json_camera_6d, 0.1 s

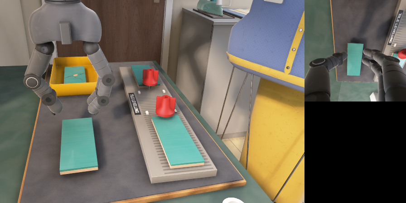R -144 0 494, -3 88 47, 96 -9 24, 44, tips 0 -34 177, 15 32 178, -15 32 178. Camera 318, 5 -89 -46
{"arm": {"position": [-0.144, 0.000, 0.494], "rotation": [-0.261, -0.458, 0.850, 0.965, -0.095, 0.245], "gripper": 0.044, "thumb": [0.000, -0.034, 0.177], "index": [0.015, 0.032, 0.178], "middle": [-0.015, 0.032, 0.178]}}

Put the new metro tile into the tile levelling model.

{"arm": {"position": [-0.134, 0.021, 0.463], "rotation": [-0.261, -0.451, 0.853, 0.965, -0.091, 0.248], "gripper": 0.044, "thumb": [0.000, -0.034, 0.177], "index": [0.015, 0.033, 0.178], "middle": [-0.015, 0.033, 0.178]}}
